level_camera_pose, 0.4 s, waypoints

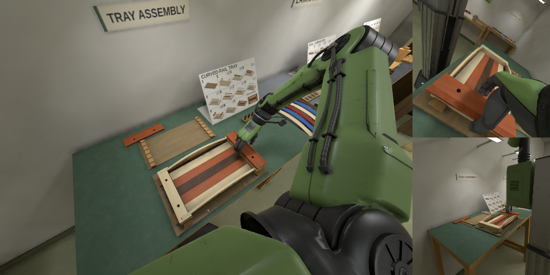R 190 557 385, 4 100 -1, -84 3 -54, 68, tips 15 5 124, 24 88 126, 7 88 125, -10 40 65. Base. Head -23 52. Camera 637, 0 78 62, 100 0 0
R548639346504600499416503446068t500500500i500500500m500500500r500500500 B500500500 E500500

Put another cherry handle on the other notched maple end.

R548615346504600499416503446069m500501500r500500499
